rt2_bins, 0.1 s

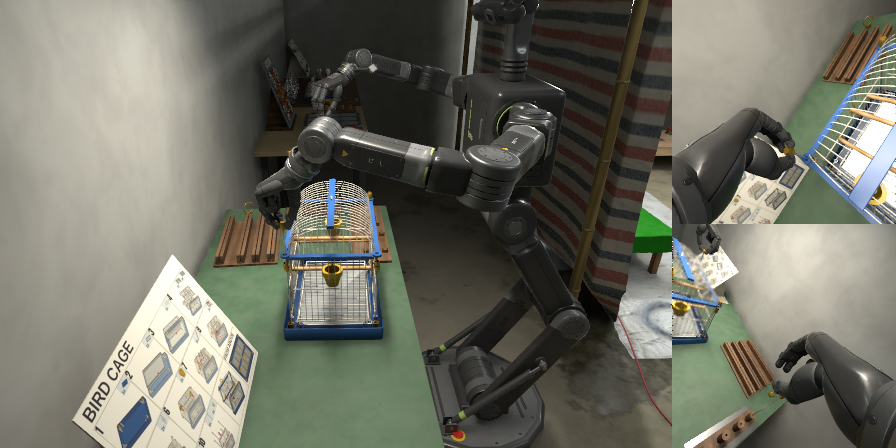R 492 -291 375, 26 22 -94, 72 60 35, 17, tips 15 31 124, 24 63 125, 7 63 125, -10 41 65, -21 39 60. L 569 379 304, 2 1 -100, -90 43 -1, 7, tips 16 -32 124, 25 -54 126, 7 -55 125, -10 -43 56, -22 -42 51. Base. Camera 443 1301 752, 1 -90 -44, -100 0 -2

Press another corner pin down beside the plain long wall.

0 128 128 128 128 128 128 210 128 128 128 128 128 128 128 128 128 128 128 128 128 128 128 128 128 122 128 128 128 255 128 128 128 128 128 128 128 128 128 128 128 128 128 128 128 128 128 128
